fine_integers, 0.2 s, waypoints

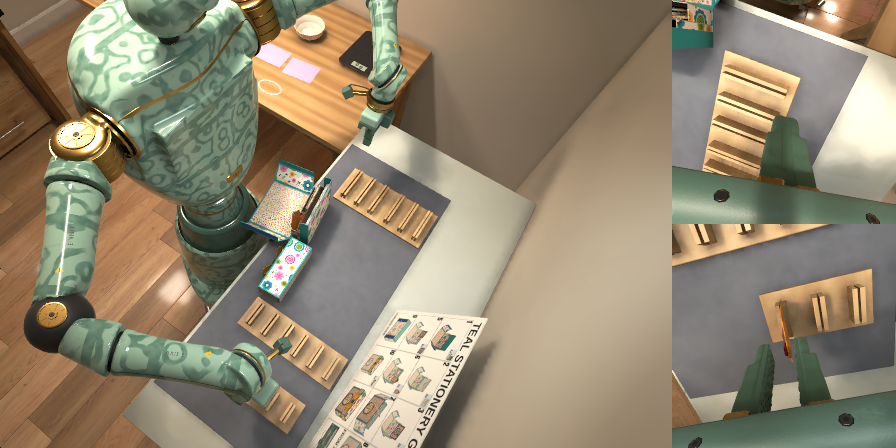R 520 -382 942, -4 -1 -100, 100 0 -4, 20. L 389 281 977, -1 -17 -99, -10 98 -17, 0. Base. Camera 667 -402 1875, -20 41 -89, 83 55 7
52023,-38232,94213,-22053,-22047,492,1953,38877,28139,97662,1505,-31124,2668,0,0,0,0

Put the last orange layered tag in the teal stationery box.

51985,-38291,93562,-22067,-22053,477,1954,38862,28168,97665,1506,-31125,2673,0,-9,-6,0
